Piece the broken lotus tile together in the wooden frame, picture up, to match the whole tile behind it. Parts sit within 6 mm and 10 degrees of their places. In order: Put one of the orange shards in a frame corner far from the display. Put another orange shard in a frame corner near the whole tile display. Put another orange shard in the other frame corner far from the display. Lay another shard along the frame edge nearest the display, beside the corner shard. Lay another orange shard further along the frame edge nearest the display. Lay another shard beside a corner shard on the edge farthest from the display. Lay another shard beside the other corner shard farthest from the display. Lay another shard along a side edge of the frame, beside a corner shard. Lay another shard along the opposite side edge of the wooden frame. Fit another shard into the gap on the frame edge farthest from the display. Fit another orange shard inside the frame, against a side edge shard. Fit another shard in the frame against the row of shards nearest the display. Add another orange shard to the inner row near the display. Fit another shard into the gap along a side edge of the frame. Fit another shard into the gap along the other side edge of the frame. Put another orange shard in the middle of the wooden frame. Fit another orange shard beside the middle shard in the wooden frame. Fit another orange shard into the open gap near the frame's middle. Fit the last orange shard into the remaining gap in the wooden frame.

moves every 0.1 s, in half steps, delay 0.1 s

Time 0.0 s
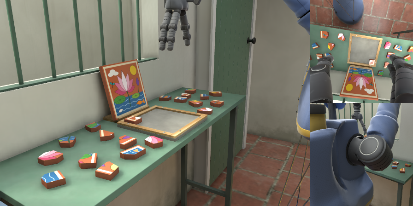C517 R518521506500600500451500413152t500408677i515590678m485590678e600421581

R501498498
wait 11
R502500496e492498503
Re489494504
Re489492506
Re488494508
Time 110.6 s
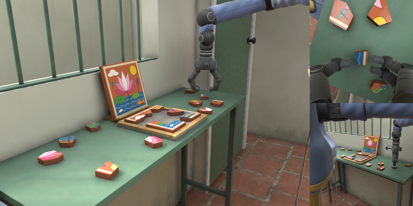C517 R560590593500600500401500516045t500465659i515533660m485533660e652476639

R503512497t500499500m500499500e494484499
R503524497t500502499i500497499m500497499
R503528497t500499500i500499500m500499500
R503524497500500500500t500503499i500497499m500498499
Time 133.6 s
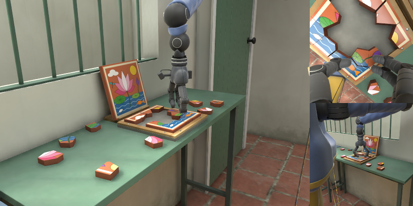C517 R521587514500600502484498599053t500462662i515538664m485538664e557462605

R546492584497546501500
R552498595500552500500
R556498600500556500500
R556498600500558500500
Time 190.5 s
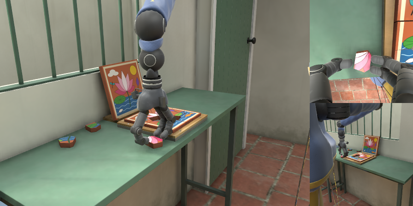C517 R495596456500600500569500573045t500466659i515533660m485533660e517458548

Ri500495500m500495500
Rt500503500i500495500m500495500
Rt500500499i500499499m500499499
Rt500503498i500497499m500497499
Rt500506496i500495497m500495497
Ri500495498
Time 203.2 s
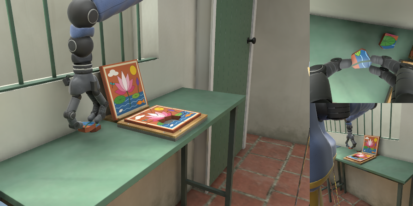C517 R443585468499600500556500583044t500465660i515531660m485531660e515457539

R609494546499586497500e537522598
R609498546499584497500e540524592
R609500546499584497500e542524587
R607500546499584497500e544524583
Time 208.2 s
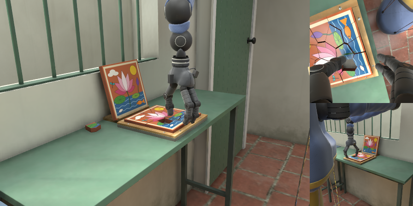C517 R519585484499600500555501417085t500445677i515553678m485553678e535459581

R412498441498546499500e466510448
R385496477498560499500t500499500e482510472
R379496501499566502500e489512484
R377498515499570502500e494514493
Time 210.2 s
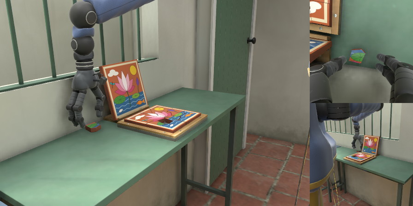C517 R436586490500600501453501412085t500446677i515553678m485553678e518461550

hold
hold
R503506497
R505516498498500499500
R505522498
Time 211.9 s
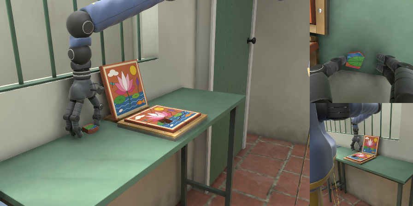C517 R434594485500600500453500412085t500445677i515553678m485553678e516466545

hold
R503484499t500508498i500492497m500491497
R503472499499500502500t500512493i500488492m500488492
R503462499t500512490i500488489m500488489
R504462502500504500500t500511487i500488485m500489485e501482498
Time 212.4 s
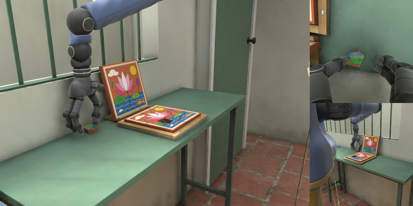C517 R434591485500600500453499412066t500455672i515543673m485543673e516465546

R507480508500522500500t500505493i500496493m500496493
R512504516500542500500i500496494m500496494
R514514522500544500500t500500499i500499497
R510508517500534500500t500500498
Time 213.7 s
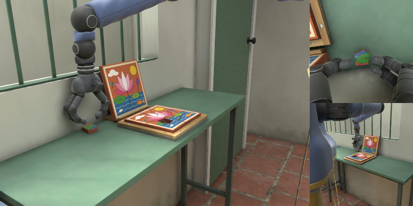C517 R437590489499600500428499430047t500464659i515534660m485534660e518466552

R501524498501500498500
R501532498
R501526498
R503512499
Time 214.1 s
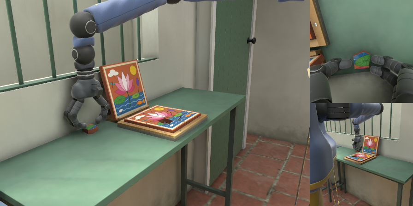C517 R436594489501600500428500430047t500464659i515534660m485534660e518469550

hold
hold
hold
hold
R501496498t500504500i500495500m500495500
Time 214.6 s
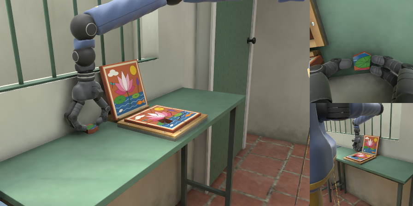C517 R437596489500600500428500430047t500464659i515534660m485534660e518470550

hold
R503494499m500495500
Rt500506500i500495500m500495500
Rt500501499i500499500m500499500
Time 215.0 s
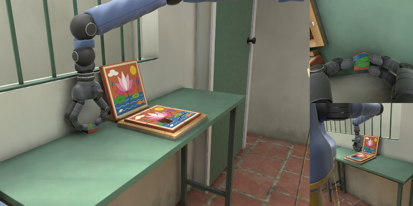C517 R436596489500600500429500430039t500468659i515530660m485530660e518470550

Rt500503498i500498499m500498499
Rt500506497i500496498m500496498
Rt500508497i500494498m500494498
hold
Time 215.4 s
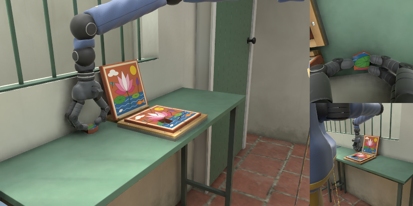C517 R436596489500600500429500430038t500469659i515529660m485529660e518470550

hold
R503494499t500508497
R503492499
R501488498
R503484497
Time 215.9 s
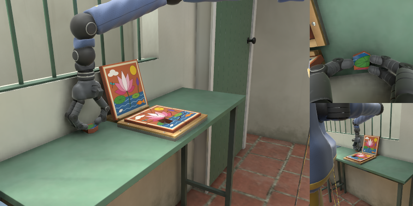C517 R437595490500600500429500430038t500469659i515529660m485529660e518470550

R516472498
R535462500502502501500
R558456502500504500500e519478541
R580460503500506500500e526480555
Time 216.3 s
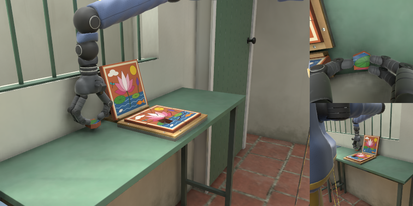C517 R441590490500600501428500431038t500469659i515529660m485529660e519467554

R601468504500506500500e530476560
R612478504500508500500e531462553
R621490504499508497500e533474554
R621494504499508497500e537492560
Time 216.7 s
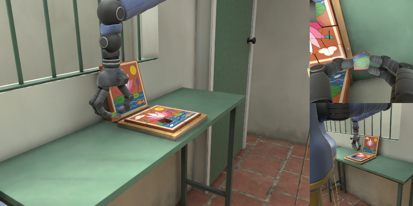C517 R462584491498600501424499434038t500469659i515529660m485529660e526460566

R623498505499508497500e536506558
R622500506499508497500e533508550
R617498504499506497500e531506544
R612500504501506498500e530510542
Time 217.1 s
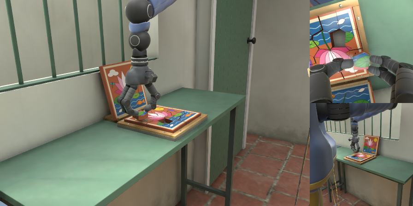C517 R486584492499600500421499439038t500469659i515529660m485529660e534458579

R595502503501506498500e522512529
R574502500500506496500e516510523
R548506500
R529508500
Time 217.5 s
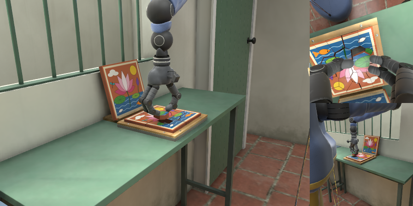C517 R504585492499600500419500442038t500469659i515529660m485529660e538459585

R513500499
hold
hold
hold
hold
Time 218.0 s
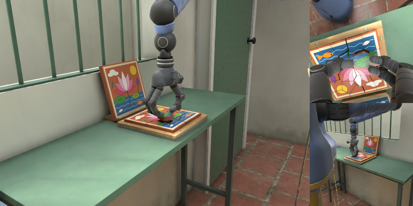C517 R507586493500600500418500442038t500469659i515529660m485529660e539461586

R501500498
R503504497
R503508497501498498500
R503506497
R502504496
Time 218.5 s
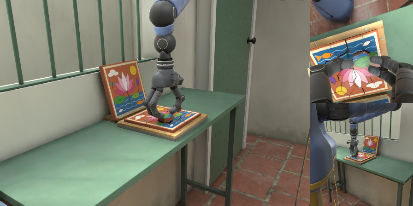C517 R507587492501600500419501441038t500469659i515529660m485529660e539461586

R503502499
R503504499
R503506499
R503496499
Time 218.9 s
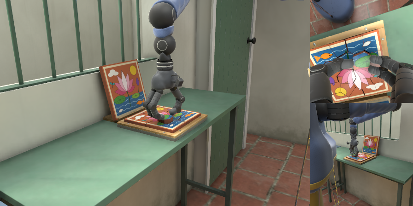C517 R507588492501600500419501441038t500469659i515530660m485529660e538462586

hold
R501494498
hold
hold
hold
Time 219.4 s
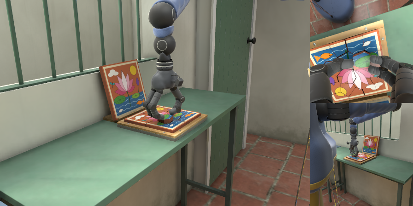C517 R507588492501600500419501441038t500469659i515530660m485529660e538462586

R503496499499500502500
R503494499497500503500i500492497m500493497
R503492499493500506500
R503494499494500504500
hold
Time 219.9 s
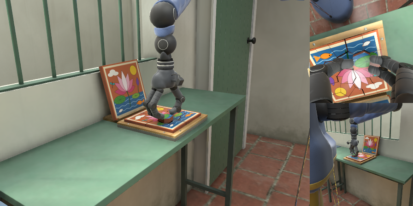C517 R507588492500600499419499441038t500469659i515530660m485529660e540463588

R502500496
R500502496
R501504498
R503504499
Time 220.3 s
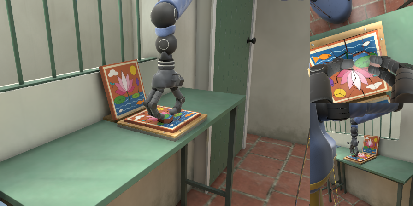C517 R507588492499600497419497441038t500469659i515529660m485529660e541463589

R503504499
R503496499
hold
hold
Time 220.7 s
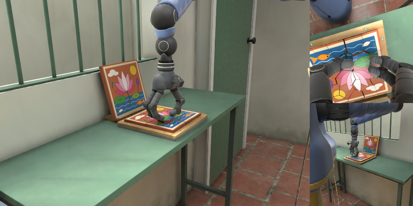C517 R507589492499600497419497441038t500469659i515529660m485529660e541464589

hold
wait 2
R501494498
R501490498497498497500
R503490499
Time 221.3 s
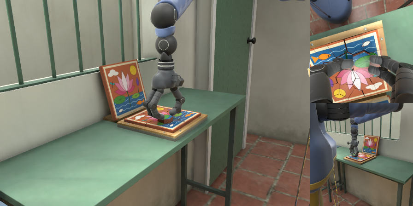C517 R507588492499600496419497441038t500469659i515529660m485529660e541463589

hold
R503498499500498500500
R501500498
R503502499
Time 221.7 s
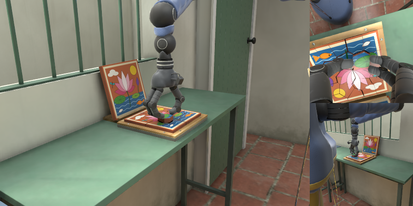C517 R507588492501600495420498440038t500469659i515529660m485529660e542463590

R503504499
R503504499
R501506498
R501508498
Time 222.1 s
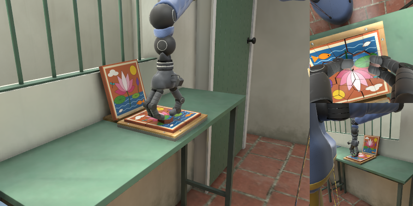C517 R507589492501600495420498440038t500469659i515529660m485529660e542464590

R502508496
R503504497
R503502497
R502500496
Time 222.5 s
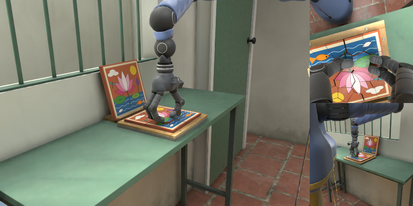C517 R507591492501600495420498440038t500469659i515529660m485529660e541465589

R502500496
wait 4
R503496499t500504498i500496498m500497499
Rt500499500i500499500m500499500
R503494499t500498500i500502500m500502500
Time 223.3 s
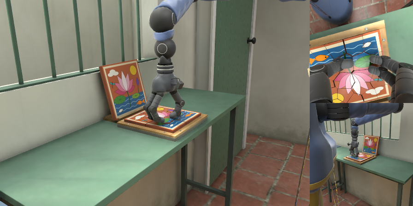C517 R507592492501600495420498440038t500469659i515529660m485529660e541466589

R501492498t500497500i500503500m500503500
R503478497506500501500t500494501i500507502m500507502
R507462499510500502500t500492507i500514514m500514514
R514446498508500501500t500487517i500513517m500514517e497466492
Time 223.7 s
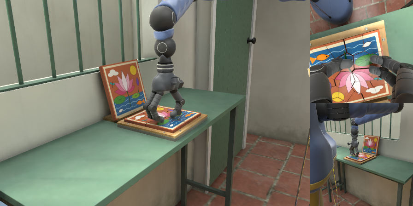C517 R507590492501600496420498440044t500466659i515532661m485532660e541465589

R522436499i500509512e508462506
R534424502i500503505m500503505e519462517
R547412503t500498502e525458522
R556410503t500498500e530458526
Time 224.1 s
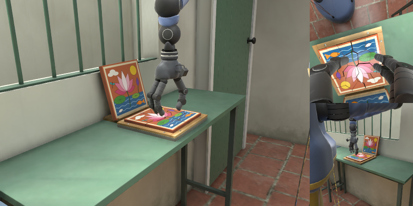C517 R511577492500600500420499440071t500453676i515546677m485546677e542457589

R559410505t500500499e531450523
R556424503e528438515
R545442503e524428504
R529462500e518440499
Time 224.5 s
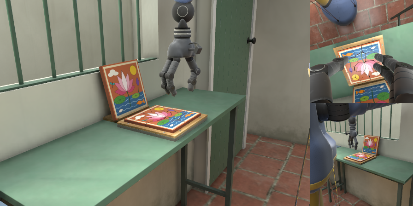C517 R521561493499600499420499440072t500452676i515546678m485546677e548445593

R518478499e513462499
R509490500
hold
hold
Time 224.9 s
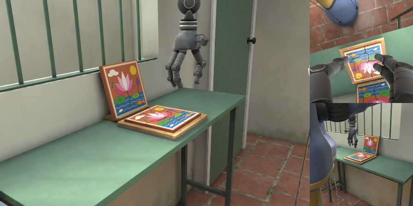C517 R526555494499600500420500440071t500452676i515546678m485546677e550436593

hold
hold
hold
hold
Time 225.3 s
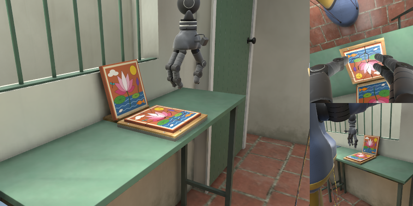C517 R526555494500600500420500440071t500452676i515546678m485546677e550436593

hold
hold
hold
hold
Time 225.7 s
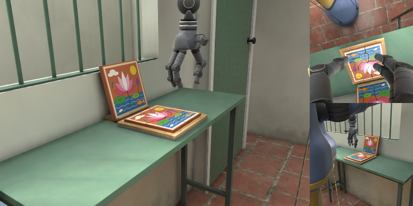C517 R526555494500600500420500440071t500453676i515546678m485546677e550436593

done
